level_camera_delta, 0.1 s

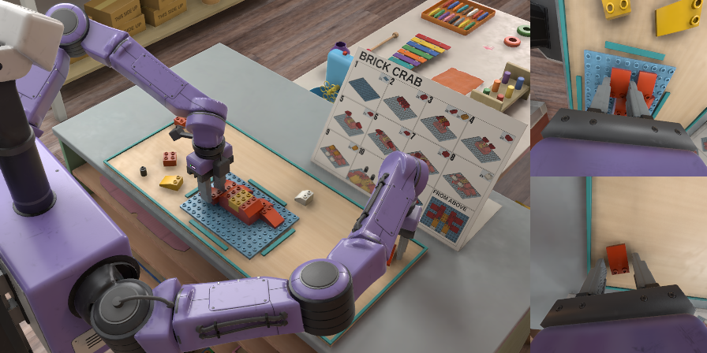R 257 974 819, 0 100 0, -92 0 40, 46. L -118 960 972, 0 100 0, 69 0 73, 30. Base. Camera 1004, 0 68 73, 100 0 0

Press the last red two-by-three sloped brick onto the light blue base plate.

R500503500500500500460 L500508500500500500470
